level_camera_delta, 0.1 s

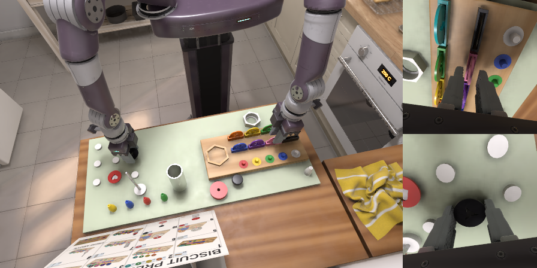R -289 741 389, 3 100 -1, 7 0 100, 45. L 204 694 413, -15 99 -3, 19 0 -98, 22. Base. Camera 776, -5 85 53, 100 6 0

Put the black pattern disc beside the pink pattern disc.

R536477502499501485497 L496466500500499500500 B500500500
